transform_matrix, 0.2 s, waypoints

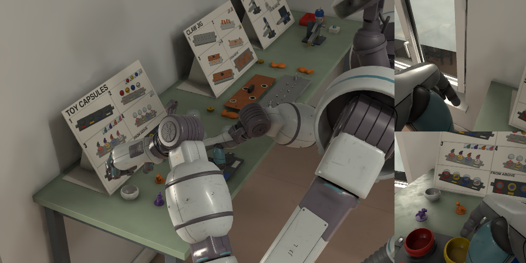R 559 -46 34, 4 47 -88, 100 -7 1, 41, tips 21 15 153, 22 100 155, 8 54 83. L 637 241 227, 30 -39 -87, -79 -62 0, 40, tips 22 -17 153, 22 -99 155, 8 -54 92. Camera -48 1286 1113, 36 -77 -53, -91 -42 -1
right matrix: 0.061 0.997 0.041 0.559 0.878 -0.073 0.473 -0.046 0.475 0.007 -0.880 0.034; gripper: 0.041; thumb: 0.021 0.015 0.153; index: 0.022 0.100 0.155; middle: 0.008 0.054 0.083
left matrix: 0.537 -0.788 0.302 0.637 -0.683 -0.616 -0.393 0.241 0.496 0.005 -0.868 0.227; gripper: 0.040; thumb: 0.022 -0.017 0.153; index: 0.022 -0.099 0.155; middle: 0.008 -0.054 0.092

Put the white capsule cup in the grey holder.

right gripper: 0.043; thumb: 0.021 0.014 0.153; index: 0.022 0.101 0.155; middle: 0.008 0.054 0.091
left middle: 0.009 -0.055 0.092
